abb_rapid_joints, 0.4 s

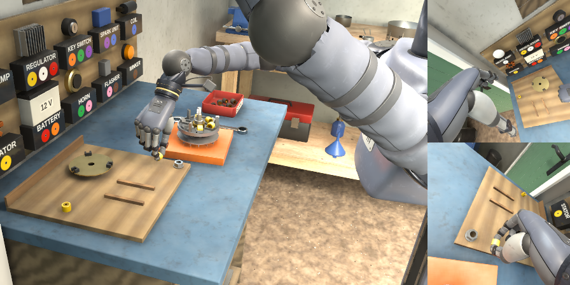R joints 80 29 -81 81 96 -60 -26, 591 -38 37, 1 -1 -100, 28 96 -1, 2, tips 15 33 124, 16 58 125, 6 44 72, -10 40 64, -21 39 58. L joints 125 20 -75 65 -100 104 -132, 580 119 443, 0 0 -100, -100 -9 0, 96, tips 15 12 123, 21 -106 124, 4 -106 125, -13 -107 122, -28 -104 102. Torso joints 603. Base. Camera 331 877 570, 12 -88 -46, -98 -17 6
T_ROB_R: MoveAbsJ [80.5,29.2,-80.5,81.3,95.9,-59.8,-26.4], vmax, fine, tool0;
T_ROB_R: g_MoveTo 2.1;
T_ROB_R: Set_thumb [15.1,33.4,124.1];
T_ROB_R: Set_index [16.1,57.5,125.0];
T_ROB_R: Set_middle [6.1,43.5,71.8];
T_ROB_R: Set_ring [-9.8,40.3,63.5];
T_ROB_R: Set_little [-21.1,39.2,57.7];
T_ROB_L: MoveAbsJ [125.1,20.4,-75.4,65.4,-99.6,104.1,-132.3], vmax, fine, tool0;
T_ROB_L: g_MoveTo 96.0;
T_ROB_L: Set_thumb [15.1,12.0,123.1];
T_ROB_L: Set_index [21.1,-105.7,124.2];
T_ROB_L: Set_middle [4.0,-106.2,125.3];
T_ROB_L: Set_ring [-12.6,-106.9,121.5];
T_ROB_L: Set_little [-28.2,-104.4,102.2];
Set_torso [603.5];
Set_base [0.0,0.0,0.0];

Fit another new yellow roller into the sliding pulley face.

T_ROB_R: MoveAbsJ [86.9,35.7,-81.2,89.3,95.0,-66.7,-24.1], vmax, fine, tool0;
T_ROB_R: g_MoveTo 0.0;
T_ROB_R: Set_thumb [16.1,46.3,120.1];
T_ROB_R: Set_index [17.9,46.8,121.2];
T_ROB_R: Set_middle [6.2,43.6,67.4];
T_ROB_R: Set_ring [-9.7,40.3,59.3];
T_ROB_R: Set_little [-20.2,39.2,54.8];
T_ROB_L: MoveAbsJ [124.8,20.7,-75.4,66.2,-99.6,104.0,-131.9], vmax, fine, tool0;
Set_torso [606.5];
